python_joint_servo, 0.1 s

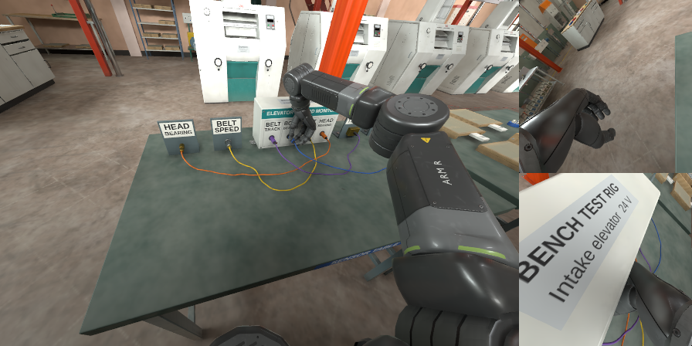R joints 117 39 -113 53 89 -94 109, 628 -421 58, 8 30 -95, -14 -94 -31, 7, tips 15 37 124, 22 60 126, 5 59 127, -13 54 123, -28 54 109. L joints 142 58 -103 115 83 -99 84, 469 292 199, 1 -3 -100, -84 -55 1, 26, tips 15 -26 124, 21 -68 125, 4 -67 125, -12 -68 121, -28 -70 109. Torso joints 184. Base. Head -24 34. Camera 154 -37 412, 65 -34 -68, -41 -91 7
right.servo_j([2.049, 0.687, -1.970, 0.926, 1.557, -1.647, 1.911])
right.gripper.move(0.007)
right.move_thumb(0.015, 0.037, 0.124)
right.move_index(0.022, 0.060, 0.126)
right.move_middle(0.005, 0.059, 0.127)
right.move_ring(-0.013, 0.054, 0.123)
right.move_little(-0.028, 0.054, 0.109)
left.servo_j([2.480, 1.017, -1.796, 2.005, 1.454, -1.723, 1.466])
left.gripper.move(0.026)
left.move_thumb(0.015, -0.026, 0.124)
left.move_index(0.021, -0.068, 0.125)
left.move_middle(0.004, -0.067, 0.125)
left.move_ring(-0.012, -0.068, 0.121)
left.move_little(-0.028, -0.070, 0.109)
torso.move(0.184)
base.move(0.000, 0.000, 0.000)
head.move(-0.426, 0.601)

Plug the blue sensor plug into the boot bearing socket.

right.servo_j([2.038, 0.661, -1.965, 0.878, 1.557, -1.641, 1.891])
right.gripper.move(0.000)
right.move_thumb(0.026, 0.093, 0.080)
right.move_index(0.019, 0.025, 0.107)
right.move_middle(0.005, 0.038, 0.115)
right.move_ring(-0.011, 0.043, 0.118)
right.move_little(-0.028, 0.053, 0.109)
left.servo_j([2.478, 1.015, -1.797, 2.002, 1.453, -1.721, 1.465])
left.move_middle(0.004, -0.068, 0.125)
left.move_little(-0.027, -0.070, 0.109)
